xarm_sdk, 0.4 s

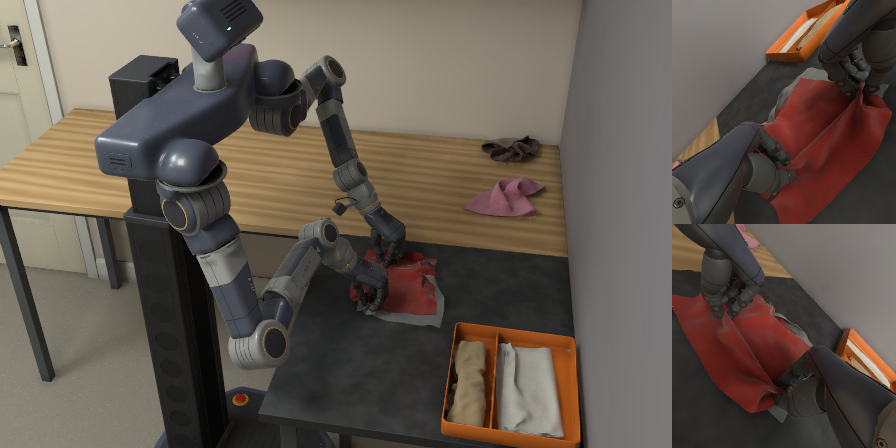R 344 77 17, 0 3 -100, 91 41 2, 1, tips 15 36 126, 21 52 126, 3 52 126, -13 47 122, -28 49 109. L 344 242 17, 0 -3 -100, -97 25 -1, 1, tips 15 -36 126, 21 -51 126, 4 -53 126, -13 -47 122, -28 -49 109. Base. Camera 689 -1295 1129, -25 81 -54, 96 29 -1
right.set_servo_cartesian([344.0, 77.1, 16.7, 179.1, -1.5, 114.0])
right.set_gripper_position(11)
right.move_thumb(15.1, 35.6, 125.5)
right.move_index(21.0, 51.7, 126.1)
right.move_middle(3.4, 52.0, 125.8)
right.move_ring(-12.6, 47.2, 121.8)
right.move_little(-27.9, 48.5, 109.1)
left.set_servo_cartesian([344.0, 241.8, 16.5, -179.4, -1.7, -104.2])
left.set_gripper_position(6)
left.move_thumb(15.0, -36.2, 125.5)
left.move_index(21.5, -51.1, 125.9)
left.move_middle(3.9, -52.6, 125.8)
left.move_ring(-12.5, -47.4, 121.6)
left.move_little(-27.6, -48.8, 109.2)
base.move(0.0, 0.0, 0.0)

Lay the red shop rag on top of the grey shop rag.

right.set_servo_cartesian([344.6, 76.8, 19.0, 179.3, -1.4, 113.9])
right.set_gripper_position(0)
right.move_thumb(15.5, 50.3, 120.8)
right.move_index(20.1, 42.3, 123.2)
right.move_middle(3.8, 47.9, 124.1)
right.move_ring(-12.6, 47.6, 121.7)
right.move_little(-27.8, 48.5, 109.1)
left.set_servo_cartesian([345.2, 242.8, 19.8, -179.8, -1.4, -103.7])
left.set_gripper_position(0)
left.move_thumb(15.8, -52.1, 120.7)
left.move_index(20.3, -43.7, 123.5)
left.move_middle(4.4, -48.9, 124.0)
left.move_ring(-12.4, -48.0, 121.9)
left.move_little(-27.5, -49.4, 109.2)
base.move(0.1, 0.0, 0.0)
